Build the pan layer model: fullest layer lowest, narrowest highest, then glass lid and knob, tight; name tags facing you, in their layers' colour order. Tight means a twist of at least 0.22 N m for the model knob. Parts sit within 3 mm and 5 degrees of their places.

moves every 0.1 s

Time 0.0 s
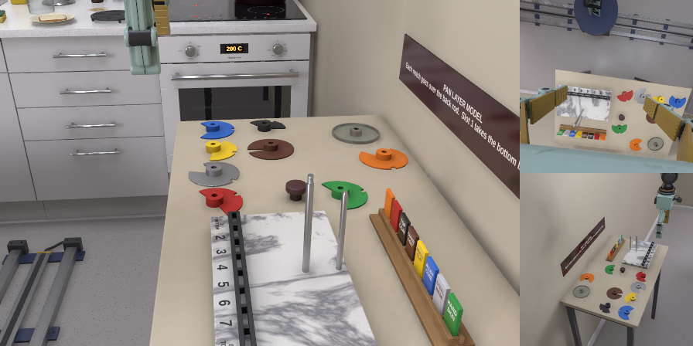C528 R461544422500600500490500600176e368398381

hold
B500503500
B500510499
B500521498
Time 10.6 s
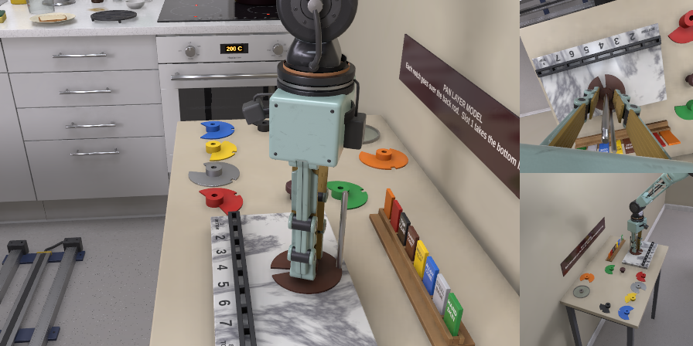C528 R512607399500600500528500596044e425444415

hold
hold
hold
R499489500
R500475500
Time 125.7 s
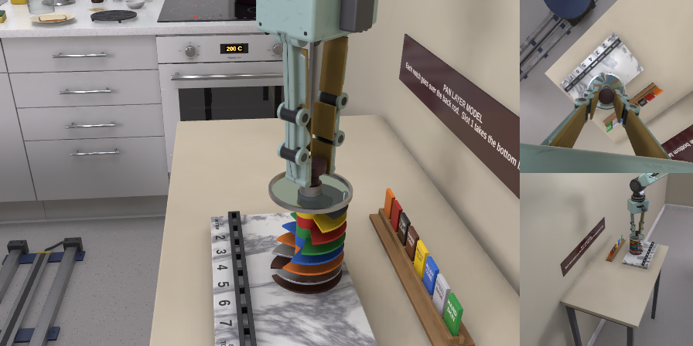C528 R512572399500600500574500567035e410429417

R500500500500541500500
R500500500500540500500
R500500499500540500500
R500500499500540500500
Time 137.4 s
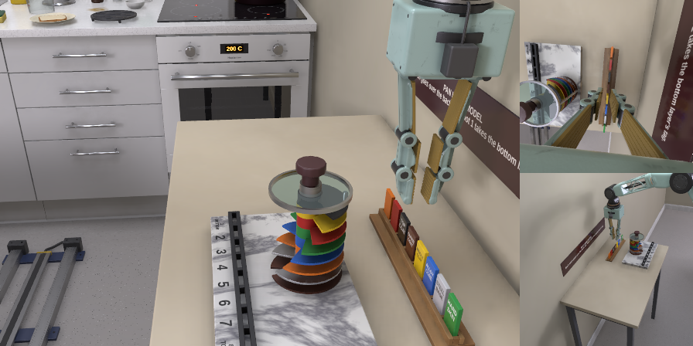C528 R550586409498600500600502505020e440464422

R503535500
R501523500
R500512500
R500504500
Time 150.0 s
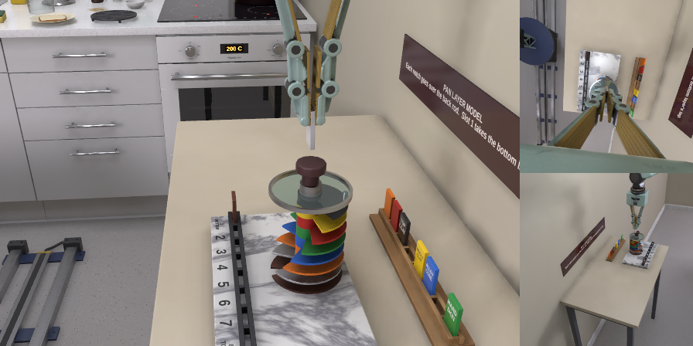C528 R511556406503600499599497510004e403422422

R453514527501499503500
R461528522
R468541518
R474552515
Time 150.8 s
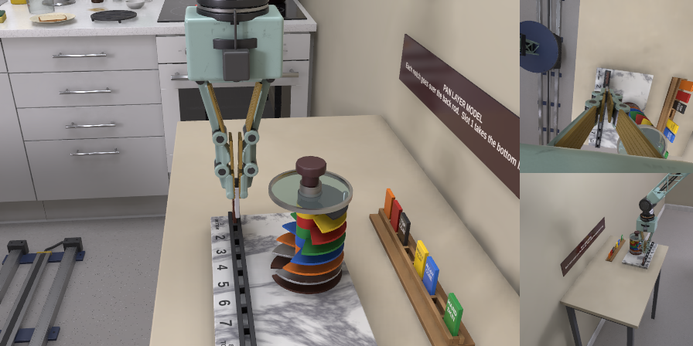C528 R487593419499600500599501511004e404422427

R498525501
R500511500
hold
hold
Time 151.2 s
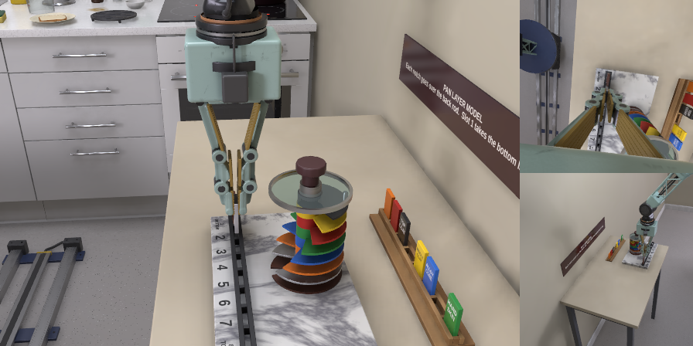C528 R486597420500600500599500511004e408425427

hold
R500501500
R499502500
R499504500
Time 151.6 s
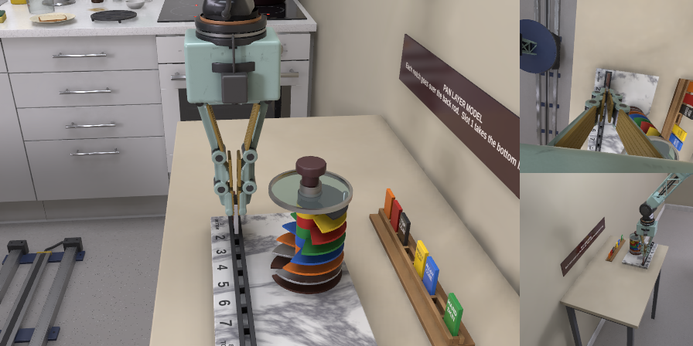C528 R486598420500600500599500511004e408425427

R500504500
R500504500
R500504500
R500505500
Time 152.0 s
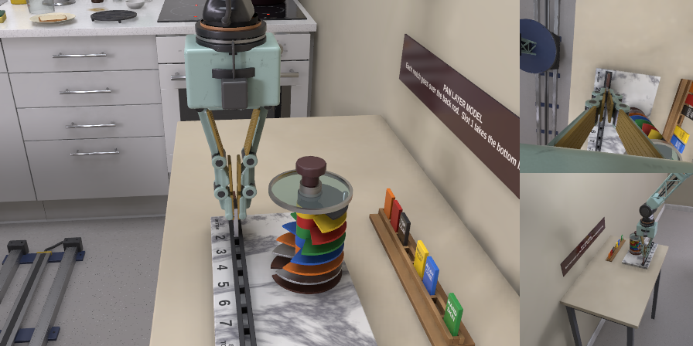C528 R486600420500600500599500511004e409426427

R500505500
R500504500
hold
R500501500
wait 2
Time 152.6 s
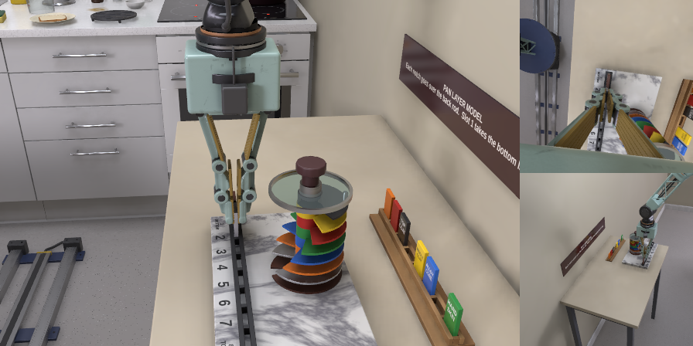C528 R486601420500600500599500511004e410427426

R500500500500500500510
R500500500500500500508
hold
hold
hold
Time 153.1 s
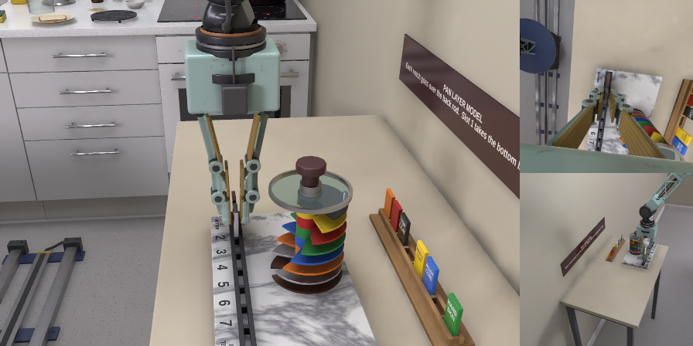C528 R486601420500600500599500511014e410427426

hold
R500494500
R500483500
R503475501500500500506
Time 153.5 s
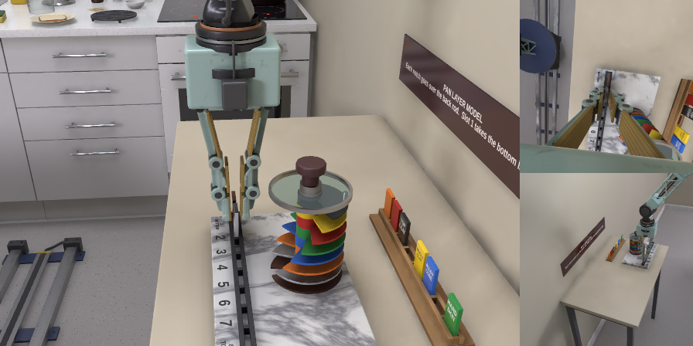C528 R486600420500600500599500511014e408425427

R510476503
R523485507
R539493511
R552500515
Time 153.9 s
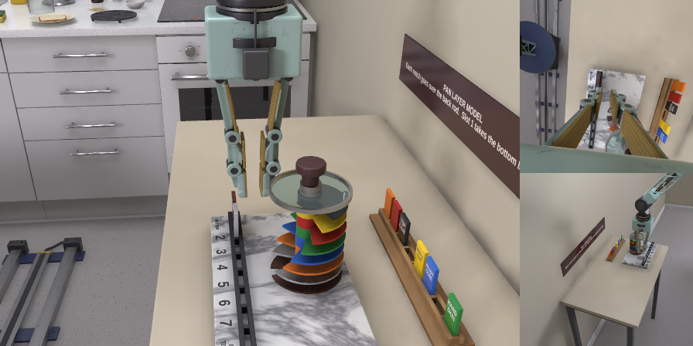C528 R496590422500600500599500511020e409426429

R559503517
R562503518
R563502518
R563503518
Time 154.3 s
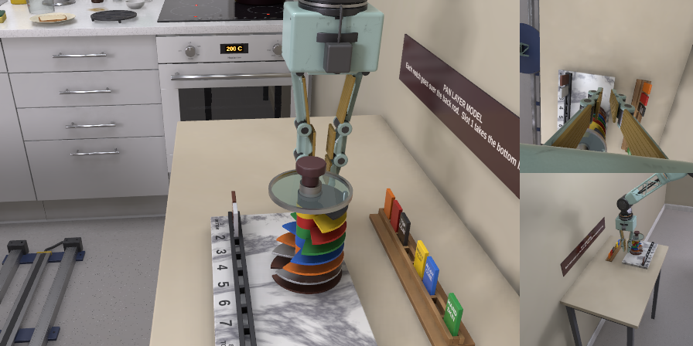C528 R521591430498600500599502511020e424441433

R562503517
R556504516500501497500
R544506513
R530509508
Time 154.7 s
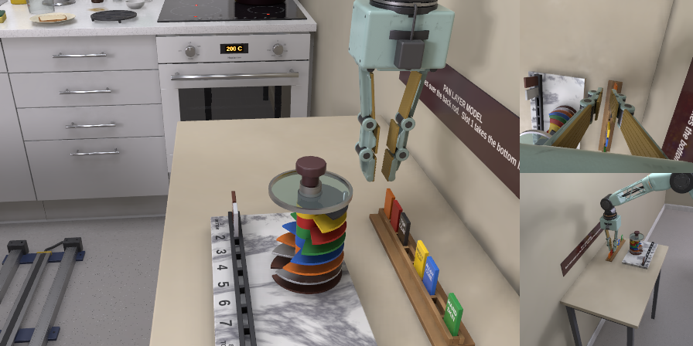C528 R542592436497600500599503510020e438460437

R516515504
R506515501
hold
hold
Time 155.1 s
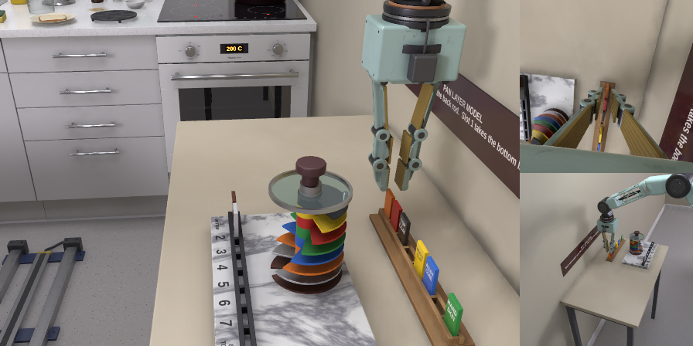C528 R548597437499600500600501510020e441464437

hold
hold
R501509501
R501517501
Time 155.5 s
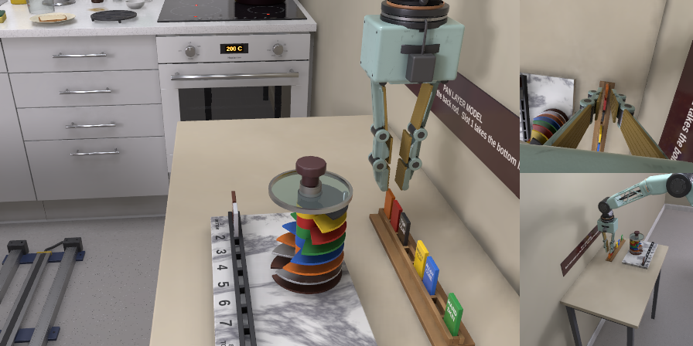C528 R548597437500600500600500510020e441464437

R501521501500501500500
R500517500
R500509500
hold
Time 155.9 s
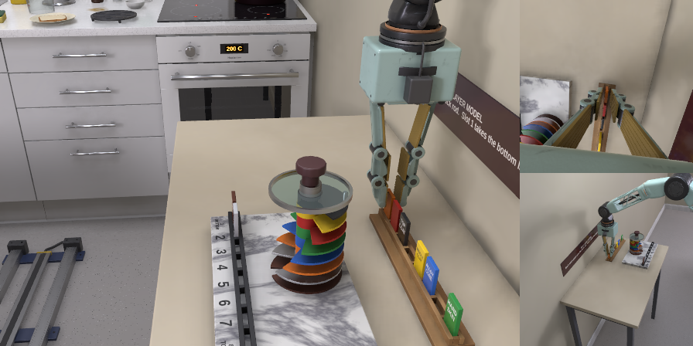C528 R548605437500600500600500509020e443468437

R500500500
R500500500500500500480
hold
hold
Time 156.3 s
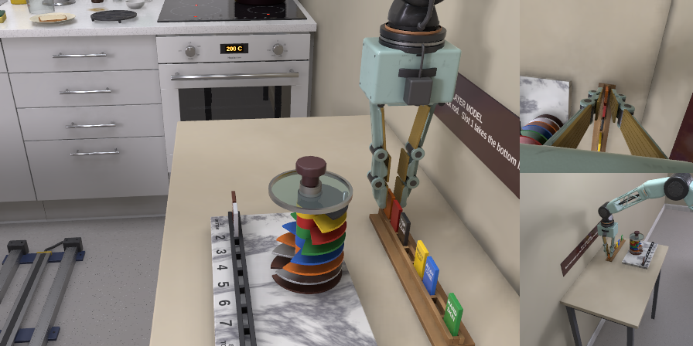C528 R548605437500600500600500509015e443468437

hold
hold
hold
hold
hold
